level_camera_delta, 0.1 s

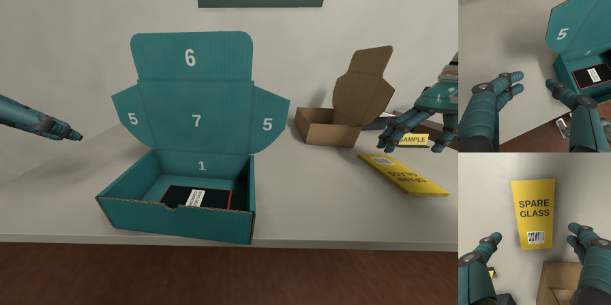R 458 177 339, -2 100 0, -100 -2 5, 108, tips 0 -63 146, 12 62 147, -12 62 147. L -303 106 259, 28 74 61, 90 0 -43, 35, tips 0 27 146, 12 -26 147, -12 -25 147. Base. Head 0 30. Camera 1061, 0 50 87, 100 0 0

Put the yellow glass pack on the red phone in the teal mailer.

R501537500500499500499t500501500i500500500m500500500 L500500500t500500500i500500500m500500500 B500500500
